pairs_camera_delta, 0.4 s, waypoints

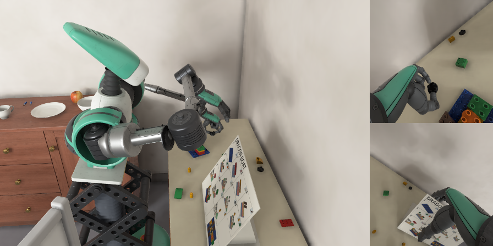R 108 -22 1285, 2 87 50, 100 -3 1, 96, tips 15 -12 123, 21 106 124, 4 106 125, -13 107 122, -28 104 102. L 149 57 1700, 2 87 50, -100 5 -4, 15, tips 17 -25 107, 17 -66 109, 6 -45 63, -10 -43 56, -22 -42 51. Base. Camera 1700, -2 -87 -50

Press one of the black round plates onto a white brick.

R: position x=+0 y=+0 z=+0 | L: position x=-73 y=-18 z=+14 rotation rx=-0.1 ry=-11.8 rz=-6.4 grip=-15 thumb thumb_x=+0 thumb_y=-5 thumb_z=-3 index index_x=+1 index_y=+8 index_z=-4 middle middle_x=+0 middle_y=+0 middle_z=+0 ring ring_x=+0 ring_y=+0 ring_z=+0 little little_x=+0 little_y=+0 little_z=+0 | base forward=+0 left=+0 turn_left=+0.0
